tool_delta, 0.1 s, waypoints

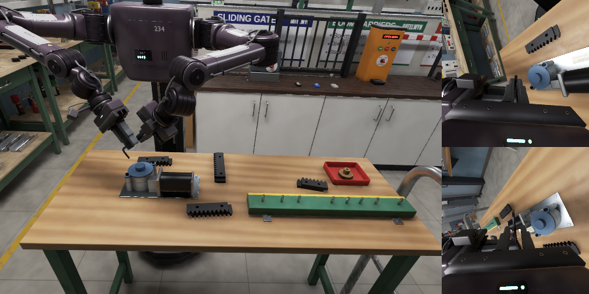R -247 411 646, 62 71 -34, -62 71 34, 22. L -221 405 674, -62 71 34, 62 70 -34, 5. Base. Camera 587, 2 54 84, 100 -5 0

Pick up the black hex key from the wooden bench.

R501499500500500500478 L501499500500500501495 B499500500
